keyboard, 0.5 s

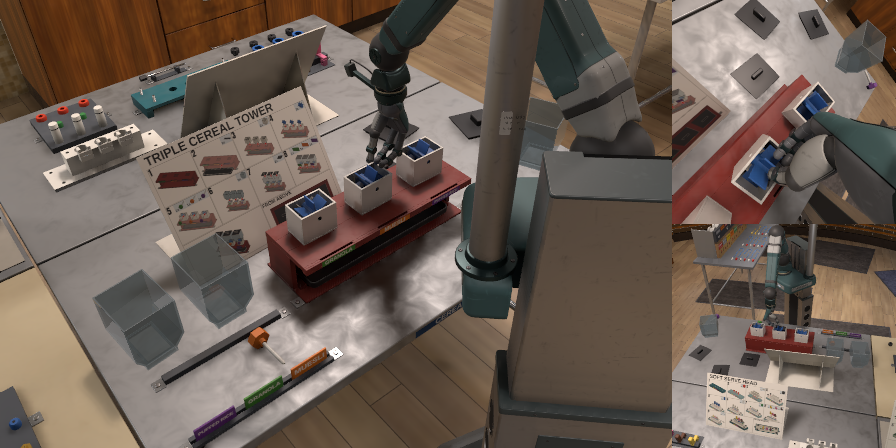R 52 796 1109, -44 80 -40, 66 60 46, 12, tips 15 33 124, 21 60 125, 4 61 125. Base. Camera 1811, -3 66 75, 100 4 0

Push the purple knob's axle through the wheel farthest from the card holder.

> d1 r37 w1
